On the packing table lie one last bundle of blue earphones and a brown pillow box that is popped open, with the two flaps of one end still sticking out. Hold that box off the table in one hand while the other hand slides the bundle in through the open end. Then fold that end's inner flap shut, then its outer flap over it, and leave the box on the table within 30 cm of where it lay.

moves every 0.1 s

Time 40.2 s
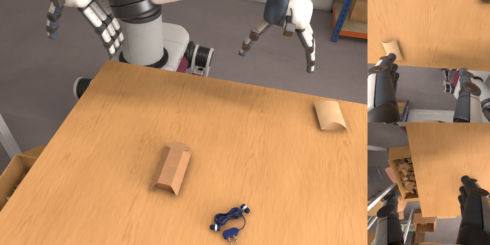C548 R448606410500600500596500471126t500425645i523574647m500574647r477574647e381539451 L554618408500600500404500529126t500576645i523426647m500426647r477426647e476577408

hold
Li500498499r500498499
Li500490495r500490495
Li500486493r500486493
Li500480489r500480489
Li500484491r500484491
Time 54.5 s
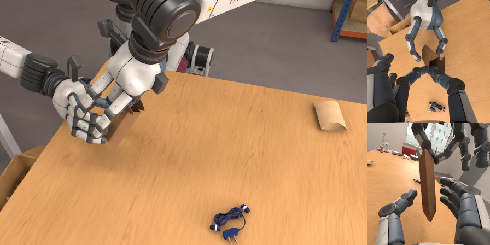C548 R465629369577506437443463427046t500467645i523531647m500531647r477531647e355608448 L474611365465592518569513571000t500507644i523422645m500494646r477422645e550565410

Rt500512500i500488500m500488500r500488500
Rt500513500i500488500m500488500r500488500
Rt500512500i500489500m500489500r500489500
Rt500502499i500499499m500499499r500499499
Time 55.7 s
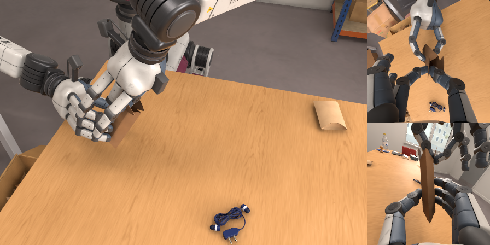C548 R465629369577506437443463427020t500480645i523518647m500518646r477517646e355608448 L474611365465592518569513571000t500508644i523422645m500494646r477422645e550565410

L499495498t500499500m500501500
L499495497t500501500m500499500
L500496498t500503499m500497499
L501499500t500504499m500496499
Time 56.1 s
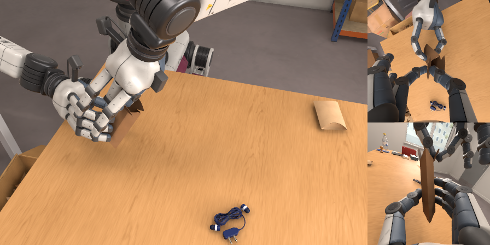C548 R465629369577506437443463427020t500480645i523518647m500518646r477517646e355608448 L473610364465592518569513571000t500510645i523422645m500492646r477422645e549564410

L501501502t500508500i500493497m500491500r500493497e502503500
L502503503t500515500i500487493m500485500r500487493e503504500
L502503503i500482490m500487501r500482490e504504501
L502502503t500510500i500484490r500484490
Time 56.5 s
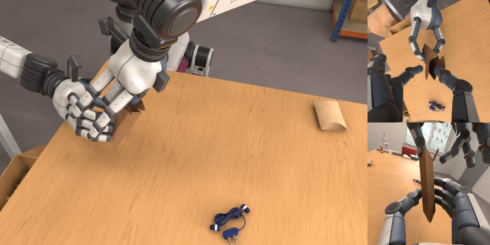C548 R465629369577506437443463427020t500480645i523518647m500518646r477517646e355608448 L474611365464592518569513571026t500522645i523408637m500479646r477408637e550566410

L501502503i500488491r500488491
Li500493494r500493494
L501499500
L506491500
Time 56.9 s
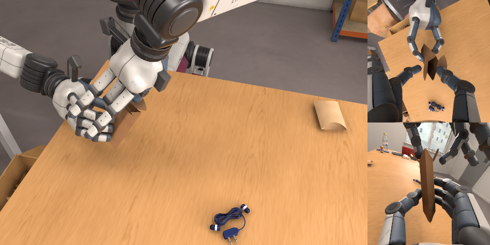C548 R465629369577506437443463427020t500480645i523518647m500518646r477517646e355608448 L475611366465592518569513571031t500525645i523401632m500477647r477401632e551566411

R500500500 L511482501
L514477502i500496496r500496496
L513479501
L508487500i500497497r500497497
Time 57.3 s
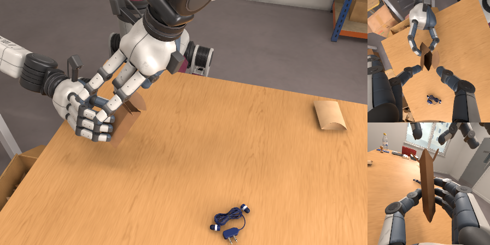C548 R465629369577506437443463427020t500480645i523518647m500518646r477517646e355608448 L480602366464592517569513571031t500525645i523401632m500477647r477401632e554563413

Li500498498r500498498
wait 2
Li500496496m500499500r500496496
Lt500507503i500496496m500492502r500496496
Lt500522505m500476504
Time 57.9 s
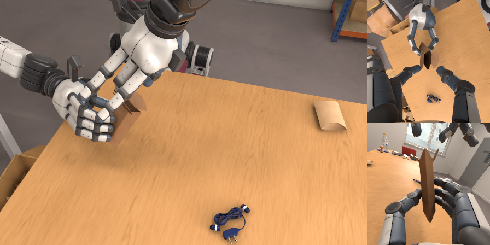C548 R465629369577506437443463427020t500480645i523518647m500518646r477517646e355608448 L480602366465592518569513571037t500528646i523402633m500473648r477402633e554562413

Lt500541503m500465502
Lt500541499m500458498r500493494
Lt500533496i500496496m500469496
Lr500496496
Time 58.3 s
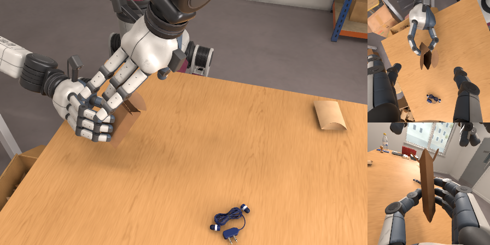C548 R465629369577506437443463427020t500480645i523518647m500518646r477517646e355608448 L480602366465592518569513571121t500569647i523402633m500430648r477398629e554563413

Lt500510497
Lt500505498
Lt500499499i500495495m500503500
L504502498499503500500t500490499m500511500
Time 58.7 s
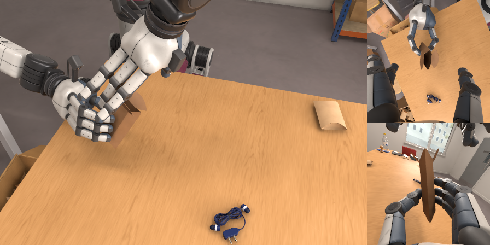C548 R465629369577506437443463427020t500480645i523518647m500518646r477517646e355608448 L480602366465592518569513571126t500573646i523402634m500428647r477402633e554563413

L509505495498506499500t500489499
L514509492497509499500t500490499m500510499
L516511491497512498500t500492499m500510499
L518511491496512498500t500493500m500511500
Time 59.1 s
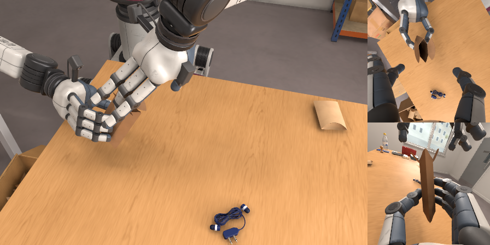C548 R465629369577506437443463427020t500480645i523518647m500518646r477517646e355608448 L486605362469593519579515559100t500561645i523402633m500443647r477402633e554564413

R500500500500500499500 L517511491496512498500t500494500m500512500
R502500502501502498500 L518511491496512498500t500494500m500512500
R502501504502505498500 L517511490496513498500t500493500m500511496
R504501506504508497500 L518511490496513498500t500492500m500512491e501508499
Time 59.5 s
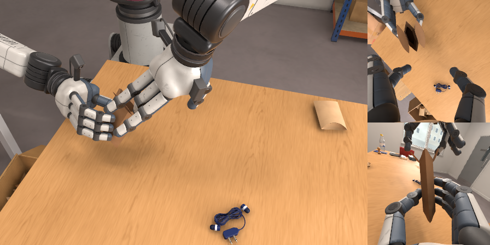C548 R465629370574505433438466429020t500480645i523518647m500518646r477517646e355607448 L494610358474595518589516543079t500554645i523402633m500457645r477402633e554566412

R505502507505510497500 L517512490496512498500t500492500m500513485
R505503508505511497500 L517513489496512498500t500491498m500511487
R505503507505511496500 L516513489496512498500t500491495m500510492
R505503508506510496500 L516514489495512498500t500491491m500503497
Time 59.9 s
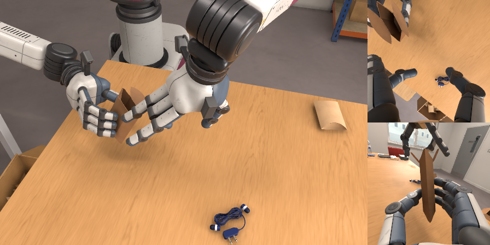C548 R467630372564506423426475437020t500480645i523518647m500518646r477517646e359602445 L501615353480596517595516525055t500544643i523402633m500471631r477402633e554568411

R505503508506510496500 L516515489495512498500t500491489m500505499
R506502508505511496500 L515515489496512498500t500488488
R506502507505511496500 L514516488496513498500t500489491m500503500
R506502507506510496500 L514517487496513498500t500491495
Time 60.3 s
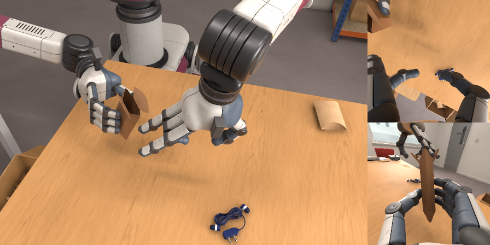C548 R469631375552510415416485448020t500480645i523518647m500518646r477517646e364603442 L507622348485598514599514506039t500531630i523402633m500475630r477402633e553571410

R505502508506510496500 L514518488496512498500t500501503m500502500
R505502508505511496500 L514518488496512498500t500504504i500497498m500506498r500497498
R505502507505511497500 L513519487495512499500t500499500i500495496m500500501r500495496
R506502507505511497500 L513520486495512499500t500494497m500501500r500496496
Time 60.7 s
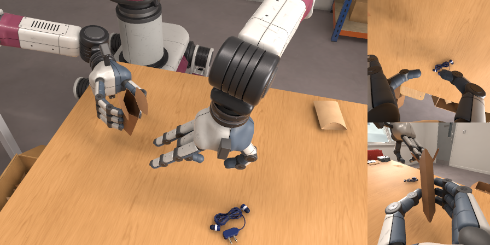C548 R471632379539514409409493460020t500480645i523518647m500518646r477517646e370606440 L513630343489599510598512488036t500531631i523399631m500477630r477399631e552573409

R506502507505510496500 L513520486496512498500t500491496i500499499m500503499r500499499
R505502506505509496500 L512519486496512498500t500497498i500499499m500498500r500498498e496511497
R503501504504507497500 L512520487496512498500i500498498r500496496e497512497
R502500502 L513520487495512498500t500501500r500496496
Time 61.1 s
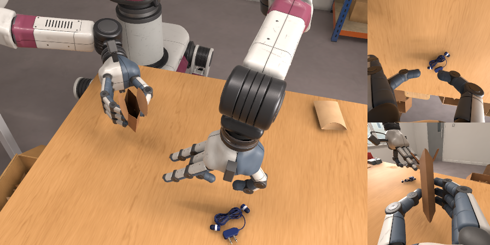C548 R473633381529518406404500471020t500480645i523518647m500518646r477517646e377609439 L518639337493600507595509470032t500526629i523400631m500476630r477400632e550578408

L512519487495512498500
R500500500500501500500 L510516488496510498500r500496496
L508513491497508499500r500496496
L505508495
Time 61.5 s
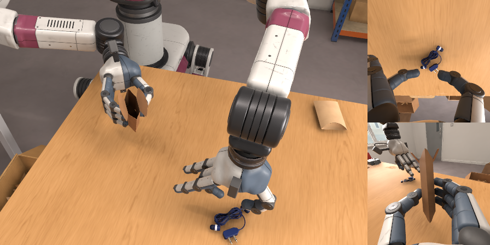C548 R473633381528518406404500472020t500480645i523518647m500518646r477517646e378609439 L522645332495600502590506456034t500526629i523399631m500475630r477400632e548581407

hold
hold
hold
L502506502
L504513503
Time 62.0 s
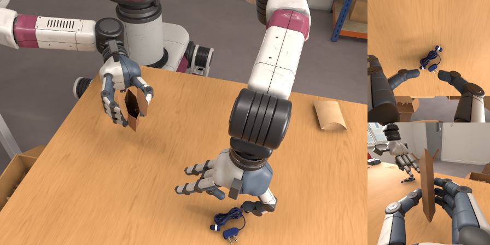C548 R473633381528518406404500472020t500480645i523518647m500518646r477517646e378609439 L523646332495600502590505456034t500527629i523399631m500475630r477400632e549581407

L506520505
L507522505
L505521505
L503518503
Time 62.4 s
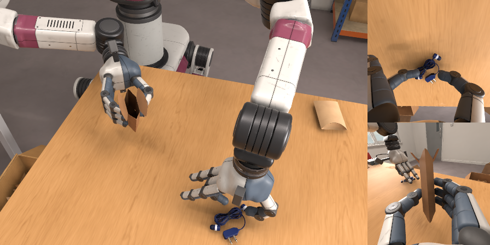C548 R473633381528518406404500472020t500480645i523518647m500518646r477517646e378609439 L525655334495600502590505456034t500527629i523399631m500475630r477400632e552585408

L502515501
L501513500
L500511500
Rt500506499i500494498m500496499 L500510500e499508500
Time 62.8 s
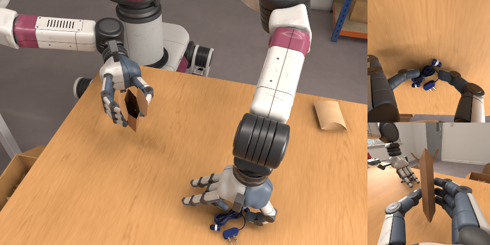C548 R473633381528518406404500472020t500480645i523518647m500518646r477517646e378609439 L526661334495600502590505456034t500527629i523399631m500475630r477400632e551587408

L500509500
L500507500
L499506500
hold
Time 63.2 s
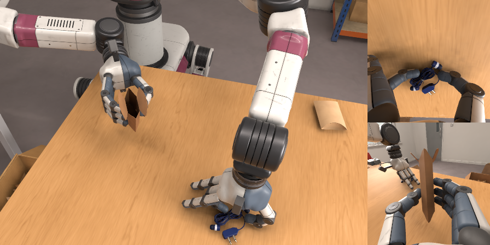C548 R473633381528518406404500472021t500479645i523517646m500517646r477517646e378609439 L526662334496600502590505457033t500526627i523399631m500475630r477400632e551589408

Lt500501502
Lt500501503
Lt500497502i500498498m500504500r500497497
L499503500m500505500
L499502501
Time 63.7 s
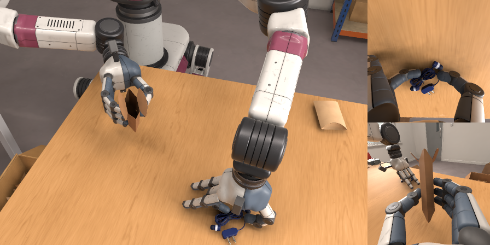C548 R473633381528518406404500472021t500479645i523517646m500517646r477517646e378609439 L526662334496600501590504457029t500525627i523400631m500478630r477401632e551589408

Lt500497501m500505500
Lm500505500
R500500500 Lt500497501
Lt500502501m500501500
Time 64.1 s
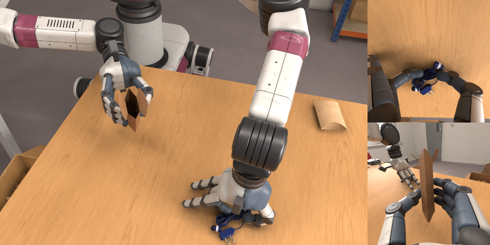C548 R473633381528518406404500472021t500479645i523517646m500517646r477517646e378609439 L526662334496600502590505456023t500523628i523400631m500482631r477401632e551588408

Lt500500501i500499499m500502499r500498498
Lt500499500i500502502m500504498r500501501
Li500505504r500504503
Lt500497500i500506504m500505498r500504503
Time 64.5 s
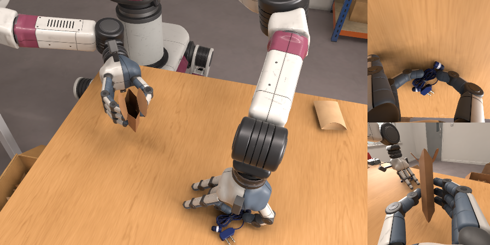C548 R473633381528518406404500472021t500479645i523517646m500517646r477517646e378609439 L526662334495600502590505456022t500523627i523403634m500483630r477404635e551588408

Li500505504r500505503
Li500506504r500506504
Lt500497500i500507504m500504499r500507504
L500502500i500505503r500507504
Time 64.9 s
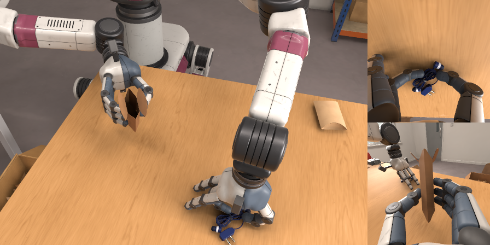C548 R473633381528518406404500472021t500479645i523517646m500517646r477517646e378609439 L526662334495600502590506456021t500523628i523408637m500484630r477408637e551588408

L500499500i500506504r500507504
L501496500t500496499i500507504m500505498r500507504
L501492500
L500490500i500505503r500505503
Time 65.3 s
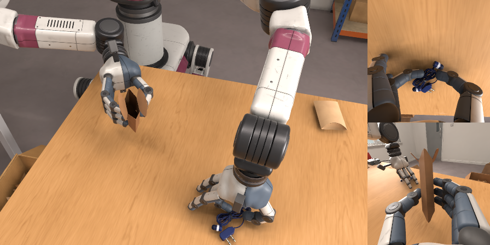C548 R473633381528518406404500472021t500479645i523517646m500517646r477517646e378609439 L526660334495600502590506456021t500522628i523414641m500484630r477415641e552588408

L500490500t500498500i500501501m500503499r500501501
L500491500i500498499r500497499
L500491500i500496498r500495498
Rt500508497i500496498m500497499 L500492500i500496497r500496497
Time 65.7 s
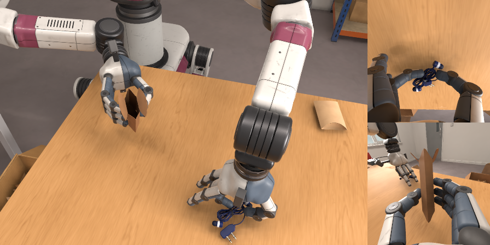C548 R473633381528518406404500472021t500479645i523517646m500517646r477517646e378609439 L526656334495600502590505457021t500522629i523412640m500484631r477411640e552585408

L500495500
Lt500497499i500498498r500498498
hold
hold
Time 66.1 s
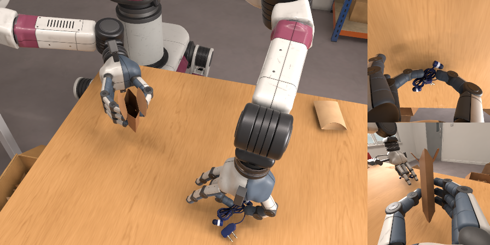C548 R473633381528518406404500472020t500480645i523518646m500518646r477517646e378609439 L526655334495600502590505456021t500522629i523410638m500484631r477410638e552585408

hold
hold
hold
L500500500
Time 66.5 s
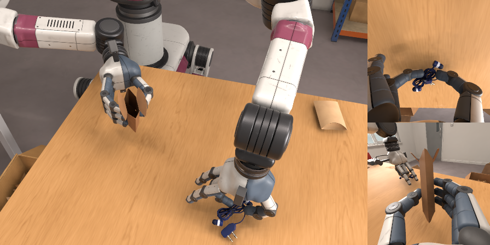C548 R473633381528518406404500472020t500480645i523518646m500518646r477517646e378609439 L526655334495600502590505456021t500522629i523410638m500483631r477410638e552585408

hold
L499497501500498500500
L499491505500495500500
L498483510500491500500
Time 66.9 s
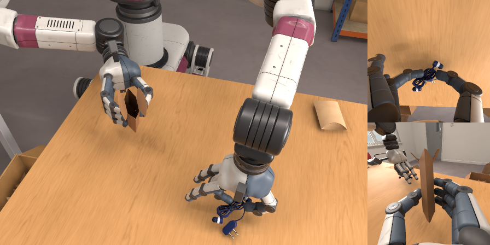C548 R473633381528518406404500472020t500480645i523518646m500518646r477517646e378609439 L526652336495600502592505461021t500522629i523410638m500483631r477410638e553584409

L497476515500486500500
L494473519501480500500e518489512
L491473522501474500500e519491514
L488474523501470500500
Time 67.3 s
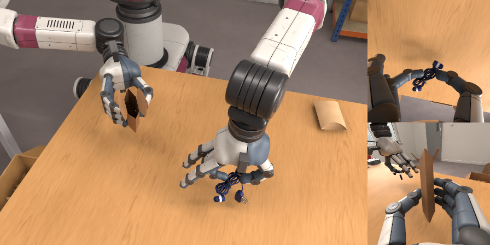C548 R473633381528518406404500472020t500480645i523518646m500518646r477517646e378609439 L523641344495600500600505492021t500522629i523410638m500483631r477410638e561579414

L486475524500469500500t500497498
L486477524501469500500i500501501m500504499r500501501
L486478522502469501500t500496498i500503502m500505499r500503502
L485477519504468501500i500504503m500506498r500505503
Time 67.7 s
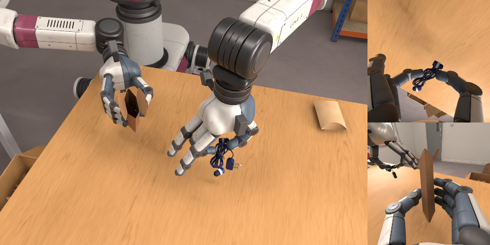C548 R473633381528518406404500472020t500480645i523518646m500518646r477517646e378609439 L517631354495600499593505537021t500521628i523411639m500483631r477411639e566574419

L484475517506469502500i500505503r500506503
L483474515507470502500i500505503r500505503e496492499
L483474513509470503500e494493497
L483473511511470504500e492491496
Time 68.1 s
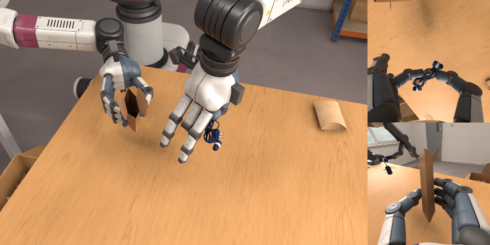C548 R473633381528518406404500472020t500480645i523518646m500518646r477517646e378609439 L510620360491599507568501574020t500521628i523416642m500484631r477416642e565570419

L483472509512471505500e491491495
L482472508512472506500
L483473507512473509500
L483475505512475513500
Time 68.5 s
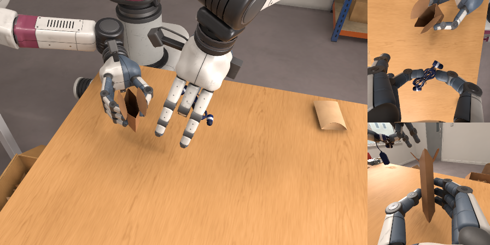C548 R473633381528518406404500472020t500480645i523518646m500518646r477517646e378609439 L502608364475595517533492594020t500521628i523416642m500484631r477417642e562566417

L484477503511477517500t500497499i500499499m500504499r500498499
L485479501510478520500i500496498r500496498
L486481499509480522500i500495497r500495497
L486483498508482524500m500505498
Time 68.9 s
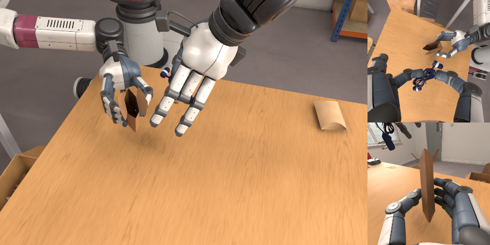C548 R473633381528518406404500472020t500480645i523518646m500518646r477517646e378609439 L495599364444581518507483598021t500521628i523413640m500483632r477413641e566568420

L486485498507483525500
L486488499505483526500i500501500m500506497r500501500
L486490499502482526500t500496499i500503502r500503502
L486494500500482526500i500504502r500504502
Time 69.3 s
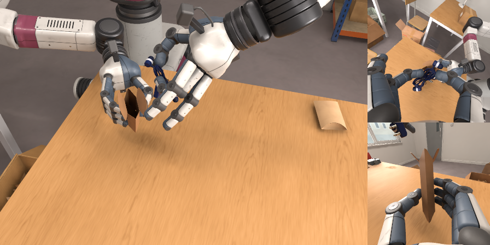C548 R473633381528518406404500472020t500480645i523518646m500518646r477517646e378609439 L488593364416553505490475596020t500521629i523414640m500483632r477413641e576575427

L485497500497482526500t500496498i500504502m500506497r500504502
L485500500494483526500i500503502
L485502500491483526500
L486506500491483524500
